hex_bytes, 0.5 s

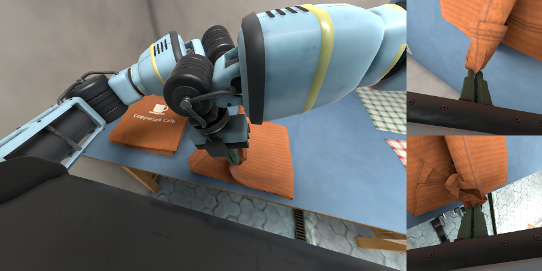R 75 307 152, 44 89 -12, 86 -46 -23, 2. L 142 306 398, 51 81 29, -86 46 22, 3. Base. Head 14 54. Camera 1252, 0 81 58, 100 0 0

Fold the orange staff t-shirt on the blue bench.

7F156D98C800800800FFF898AA2967800800800F5B800800800800800
